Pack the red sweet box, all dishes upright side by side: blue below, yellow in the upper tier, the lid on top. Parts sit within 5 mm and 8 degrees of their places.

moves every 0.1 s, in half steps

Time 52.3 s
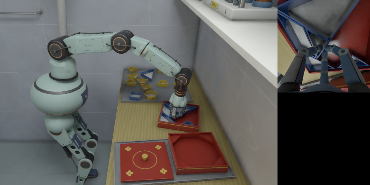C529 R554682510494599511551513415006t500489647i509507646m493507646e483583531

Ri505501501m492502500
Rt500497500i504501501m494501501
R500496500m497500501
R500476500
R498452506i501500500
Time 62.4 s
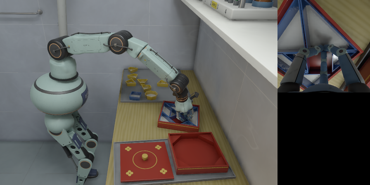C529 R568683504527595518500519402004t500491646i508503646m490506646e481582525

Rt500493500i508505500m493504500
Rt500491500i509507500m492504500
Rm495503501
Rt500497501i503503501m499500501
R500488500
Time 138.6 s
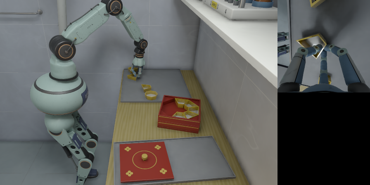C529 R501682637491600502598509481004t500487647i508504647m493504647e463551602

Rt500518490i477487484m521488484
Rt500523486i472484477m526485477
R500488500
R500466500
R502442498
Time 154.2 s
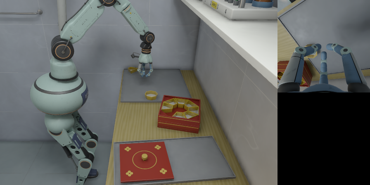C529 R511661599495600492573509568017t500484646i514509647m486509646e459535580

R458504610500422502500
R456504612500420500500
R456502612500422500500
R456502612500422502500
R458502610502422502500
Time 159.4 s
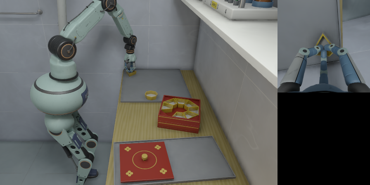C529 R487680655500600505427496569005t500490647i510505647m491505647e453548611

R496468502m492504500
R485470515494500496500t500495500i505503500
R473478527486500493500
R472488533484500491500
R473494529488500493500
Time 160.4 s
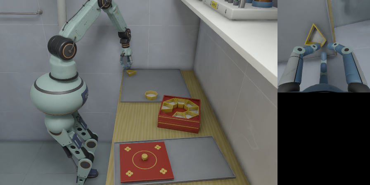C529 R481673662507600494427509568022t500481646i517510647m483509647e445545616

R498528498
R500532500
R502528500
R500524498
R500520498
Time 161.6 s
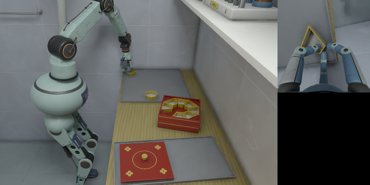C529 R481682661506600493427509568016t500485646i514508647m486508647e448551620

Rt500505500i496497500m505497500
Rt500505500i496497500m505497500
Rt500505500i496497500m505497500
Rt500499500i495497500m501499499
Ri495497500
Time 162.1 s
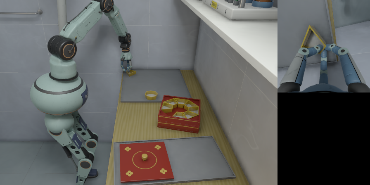C529 R481682661506600493427509568006t500489647i510506647m491505648e448551619

Ri494497499
Rt500506498i494496496m507496497
Rt500516492i484491488m517490489
Rt500523487i476486479m526485480
R500488500t500523486i474485477m527484478
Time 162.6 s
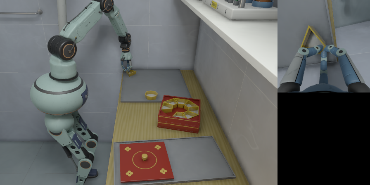C529 R481682661506600493427509568000t500490646i505504646m494504645e448551620

R500464500t500522486
R502440498
R504422494500502500500
R511420475500510500500
R525428447498518500500
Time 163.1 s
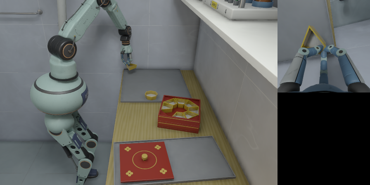C529 R482666659506600494430509570000t500490646i505504646m495504645e444541613

R538452418498528502500
R549478397498536502500
R554494387498538500500
R554500385498538498500
R556502383498540498500
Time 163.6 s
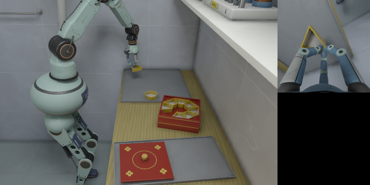C529 R495659632503600491455509589000t500490646i505504646m495504645e449533597

R554502385498540500500
R554500385498540500500
R554500383498540500500
R556500381496542500500
R556500381496542500500
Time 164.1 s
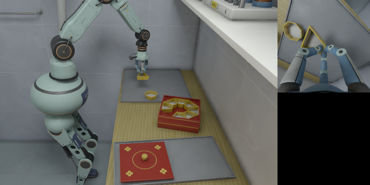C529 R510660600499600490492510599000t500490646i505504646m495504645e456533582

R556500385498540498500
R554500385498538498500
R554500385498540498500
R554502383498540500500
R554500383498540500500
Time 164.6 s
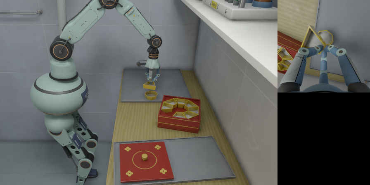C529 R523660571496599490526510596000t500490646i505504646m495504645e464537567

R556500385496540498500
R556500385496540498500
R554500383498540500500
R554500383498540500500
R554500383498540498500
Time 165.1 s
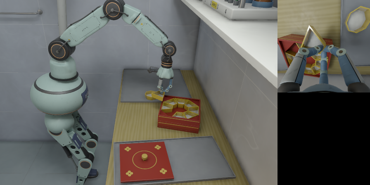C529 R539660536491599492563512577000t500490646i505504646m495504645e473548551

R552500387498538498500
R549500395498536498500
R542500414498530500500
R529500438498520500500
R516500465498512498500
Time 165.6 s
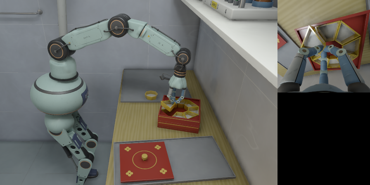C529 R551660510489599494583513554000t500490646i505504646m495504645e480566537

hold
R502500500
hold
R500500500
R500506500
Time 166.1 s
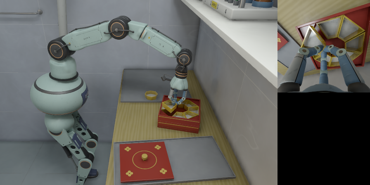C529 R552660509489599493584512552000t500490646i505504646m495504645e480567537

R500518502498498500500
R500528504
R500530504
R500530500
R500530500
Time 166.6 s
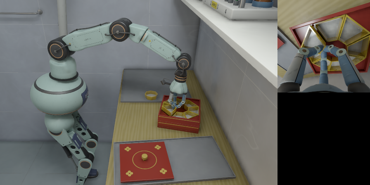C529 R552667509489599492584513553000t500490646i505504646m495504645e482570537

R500528500500500498500
R500526500
R500518500
hold
hold
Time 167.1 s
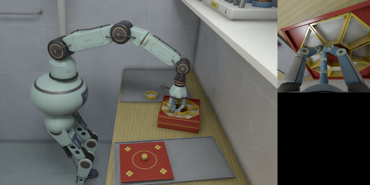C529 R552673509490599492584512553000t500490646i505504646m495504645e482573536

hold
Rt500512494i486492491m514492491
Rt500500501i499500500m501500500
R500502500t500498500i502501500m498501500
Rt500496499i503502499m497502499
Ri503501499m497501499
hold
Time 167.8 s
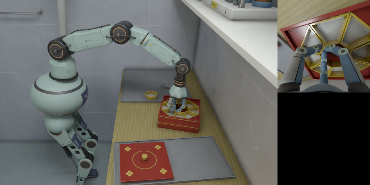C529 R552673509490599492584512553008t500486646i509506645m491506645e482573537

Ri504501500m497501500
Rt500500501i503502501m497501501
R500486500i503501501
R500462500i502501501
R493444516500494500500
R482438545500486500500
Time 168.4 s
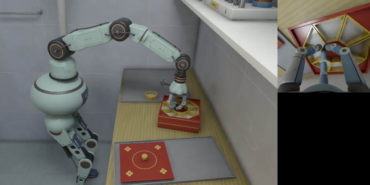C529 R551666510491599492583512554012t500486647i512507646m488507646e481567538

R472454578502476500500t500499500m499501501
R463480604502468500500
R458500620502464500500i501500500
R456506624502464500500
R456508624502462500500
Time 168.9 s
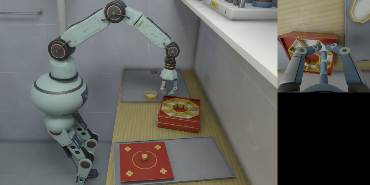C529 R542661538494599491564511576013t500485647i512507646m487507647e473549552

R456506622502462502500
R458510618504464502500
R462518612504468500500
R465530596502478500500
R472542580502486500500
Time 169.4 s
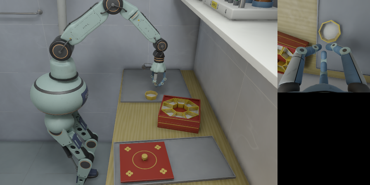C529 R531665569497600491538510592014t500485647i513507646m487507647e469543567

R479546561502492500500
R484542543
R491528524
R497512510
hold
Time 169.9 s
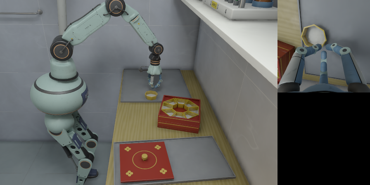C529 R527674580497600492535509593014t500485647i513507646m487507647e471546573

hold
hold
R500512500t500496500i504502500m496502500
R500524500502498502500
R500528500
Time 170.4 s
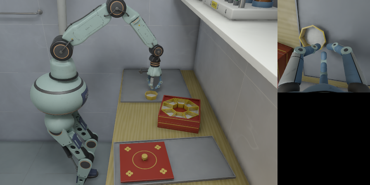C529 R527677580496600493534508594020t500482647i516509646m485509647e472548573

R500526500
R500522500
R500518500
hold
R500504500
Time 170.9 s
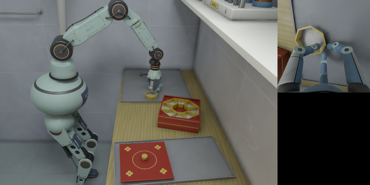C529 R527682580496600493534508594022t500481647i517509646m484509647e474551573

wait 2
Rt500505500i496498500m505497500
hold
Rt500505500i496498500m505497500
Rt500505500i496498500m505497499
Rt500505500i496498500m505497500
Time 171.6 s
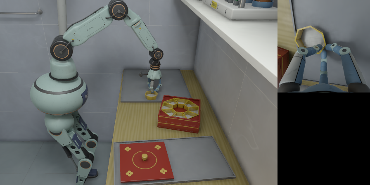C529 R527681580496600493534508594009t500488647i512507647m490506647e474551573

Rt500505500i496498500m505497500
Rt500500499i496497500m501500500
Rt500499499i496497500
Ri495497500m499500499
Rm501498499
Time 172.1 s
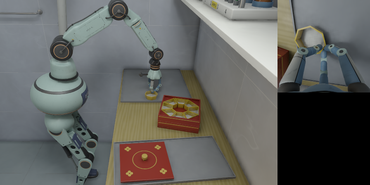C529 R527681580496600493534508594005t500487647i507505648m491505647e474551573

Rt500510495i489493492m512492493
Rt500518490i480488483m522487484
Rt500524486i474484476m528484477
hold
R500488500t500521487i475485478m526485479
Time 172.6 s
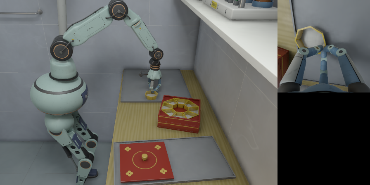C529 R527681580496600493534508594000t500490646i505503645m495503645e474551573

R500466500t500521487
R500444498
R502426494
R511422479498498500500
R528428457
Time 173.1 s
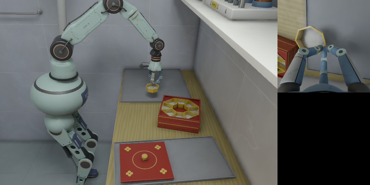C529 R529664576497600492533509594000t500490646i505503646m495503645e468543571

R545448432498496500500
R558476411498494502500
R565494401498494502500
R567500398498494500500
R567502396496494498500
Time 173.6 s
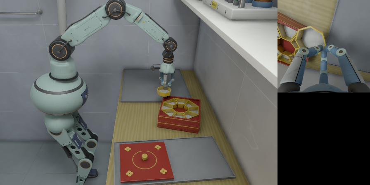C529 R545659551496600491528510595000t500490646i505503645m495503645e473548560

R567502394496492498500
R565502399498492500500
R561502405498494500500
R550502421496496498500
R535500444
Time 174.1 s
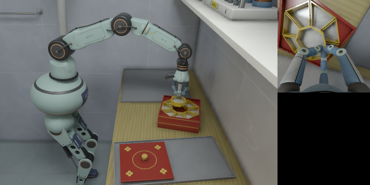C529 R561660526497599489523511597000t500490646i505503645m495503645e482565548

R520498469498498498500
hold
R502500498
hold
hold
R500504498512500497500
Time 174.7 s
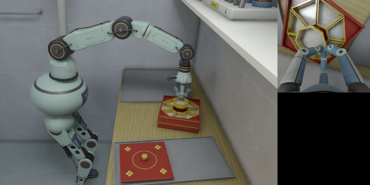C529 R562660524497599489522512597000t500490646i505503645m495503645e483569546

R500508496522500495500
R500514494522500495500
R500520494518500495500
R500526498
R500528500
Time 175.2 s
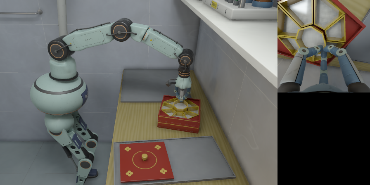C529 R562665523501600504522495597000t500490646i505503645m495503645e483571540

R500526500
R500522500
R500514500
hold
hold
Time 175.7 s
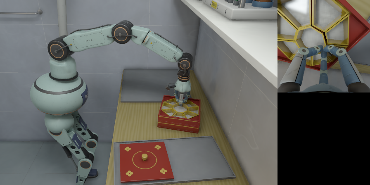C529 R562669523501600504522496597000t500490646i505503646m494503645e483573540

Rt500516491i481488485m520488485
Rt500506497i493496496m507496496
Rt500499500i501500500m499500500
Rt500497500i503502500m497501500
Rt500496500i504502500m496502500
Rt500494499i507504500m494503500
Rt500495500i507504501m494503501
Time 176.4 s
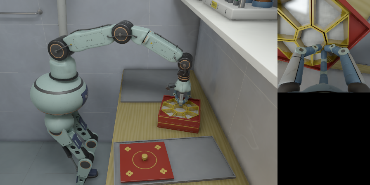C529 R562669523501600504522496597008t500485646i508506645m491506645e483573540

Rt500498500i508504501m494503501
R500498500t500501501i507503502m495503502
R500488500m495503502
R500474500m497502501
R500458500i499499500m501500500
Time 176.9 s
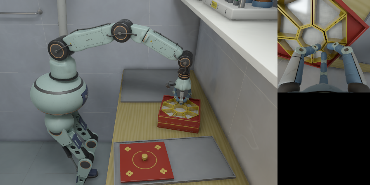C529 R563665523501600504522496597021t500484647i517510647m484509647e483572540

R500450500
R500456500i498499500
R498472500
R500486500
hold
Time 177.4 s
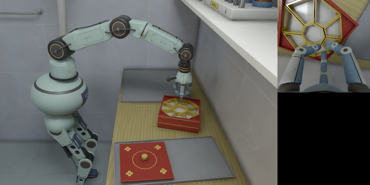C529 R563657523501600504523496597018t500484647i515509647m485509647e481567541

hold
hold
R489502483500504500500t500494500i504503500m495502500
R478502459500512502500t500488500i510506500m490506500
R463502434500520502500
R452506414500524500500
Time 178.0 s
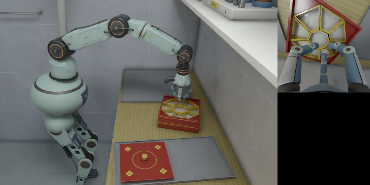C529 R558658515501600504531496595035t500474647i522513647m478513647e479564537

R445506401500528500500
R441506397498530502500m499500500
R441506397498530502500
R441506395498530502500
R441508395498532502500
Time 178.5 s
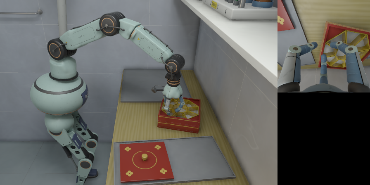C529 R542659487501600503555497583041t500472647i525515647m476514647e472560523

R441506397498530502500
R441506397498530502500
R441506395498530502500
R441508395498530502500
R441508395498530500500
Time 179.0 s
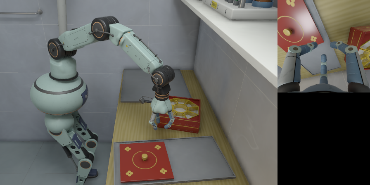C529 R525661459500600502577499564041t500472647i525515647m475514647e465562509

R445512403498528500500
R447516409498524502500
R456528420498516502500
R463536434498510500500
R474536453498506500500
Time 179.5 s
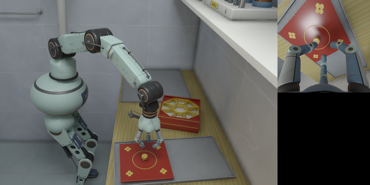C529 R512667435500600501588500548041t500472647i525515647m475514647e459572496

R484528471
R493516484
hold
R500500500
hold
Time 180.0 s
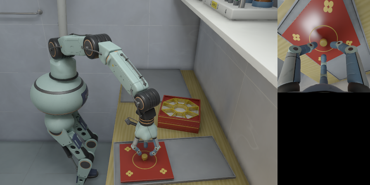C529 R510671431500600501588500547041t500472647i525515647m475514647e458577493

R500502500
R498514502
R494526502500500502500
R496530502
R498530502
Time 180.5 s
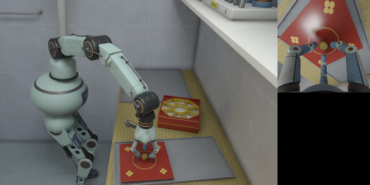C529 R509676432499600501588501547041t500472647i525515647m475514647e458579493

R500526500
R500520500
R500512500
hold
hold
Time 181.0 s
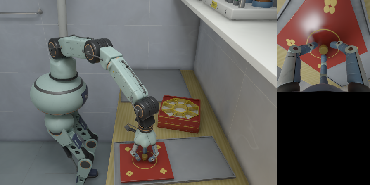C529 R509680432499600501588501547041t500472647i525515647m475514647e459581493

hold
Rt500505500i495497500m505497500
hold
Rt500505500i495497500m505497500
Rt500505500i495497500m505497500
Rt500505500i495497500m505497500
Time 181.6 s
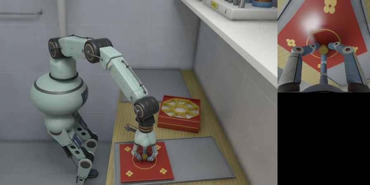C529 R509680432499600501588501547028t500478647i519511647m481511647e459581493

Rt500505500i495497500m505497500
Rt500505500i495497500m503498500
Rt500502500i498498499m503498499
R500502500t500510495i487492492m514492492
Rt500518490i478487485m524486485
Rt500517491m522487486
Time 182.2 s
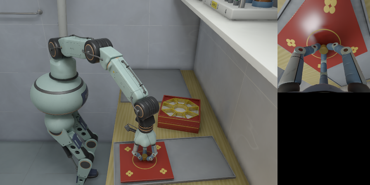C529 R509680432499600501588501547019t500483646i515509646m485509647e459581493

Ri479488487
R500486500
R500464500
R500442500t500517491i478487486m523487486
R498426502t500519490i476486484m525486483
R503420510t500521488i473484481m528484480
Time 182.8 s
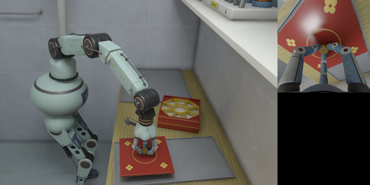C529 R509669432499600501588501547019t500483646i515509646m485509647e458574494

R511420521500502500500t500522487i472484480m529484479
R526438543500506500500
R544466568500510500500
R554490585500514500500
R559498593500516500500
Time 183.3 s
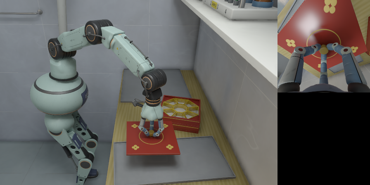C529 R518657446499600500591501541019t500483646i515509646m485509647e460563503

R559500595500516500500
R557500593502514500500
R557500591502514498500
R557500591500514498500
R557500593500514500500
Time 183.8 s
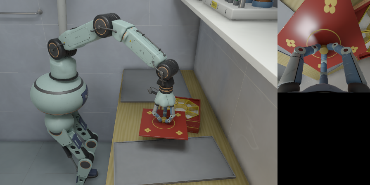C529 R533657471500600500596500527019t500483646i515509646m485509647e468559516

R557500593500516500500
R548500580500514500500
R535500558502508498500
R522500533502504498500
R509498514
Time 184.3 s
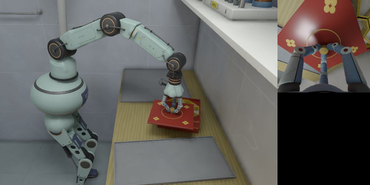C529 R545658489500600500598500517019t500483646i515509646m485509647e473560525

R500498502500502500500
hold
hold
R511498517
R524498539
